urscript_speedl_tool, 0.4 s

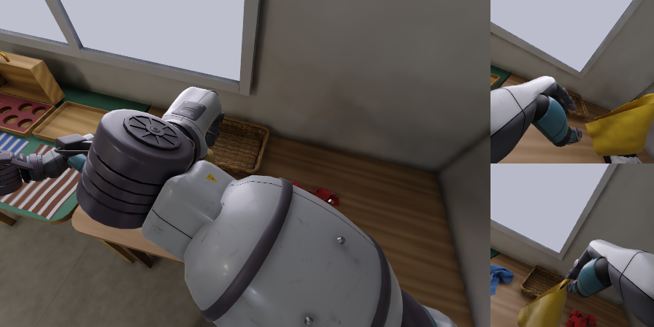R -60 356 309, 4 94 35, 32 -34 88, 0, tips 19 49 154, 30 64 155, 5 59 153. L -277 535 356, 90 41 -15, -17 1 -99, 44, tips 21 -26 154, 30 -90 155, 6 -90 155. Base. Camera 777, 6 81 58, 100 -7 0

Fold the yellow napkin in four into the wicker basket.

speedl(in_tool([0.008, 0.018, 0.000, 0.02, 0.10, -0.29]), a=5) # right
rq_move(255) # right
set_thumb([0.000, 0.000, 0.000]) # right
set_index([0.000, 0.000, 0.000]) # right
set_middle([0.000, 0.000, 0.000]) # right
speedl(in_tool([0.000, 0.002, 0.013, 0.01, 0.04, -0.02]), a=5) # left
rq_move(160) # left
set_thumb([0.000, 0.000, 0.000]) # left
set_index([0.000, 0.000, 0.000]) # left
set_middle([0.000, 0.000, 0.000]) # left
set_base([0.000, 0.000, 0.000])
